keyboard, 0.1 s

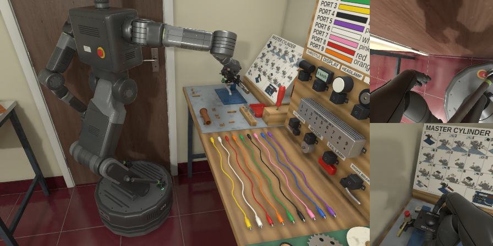R 269 523 1388, -8 85 52, 99 0 16, 25, tips 16 18 108, 17 73 107, 7 45 63, -11 43 56, -22 41 51. L -603 953 1264, 38 83 -41, 71 -54 -45, 96, tips 15 12 123, 21 -106 124, 4 -106 125, -13 -107 122, -28 -104 102. Base. Camera 1484, 0 54 84, 100 0 0

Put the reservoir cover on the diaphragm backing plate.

R> r1 j1 x15
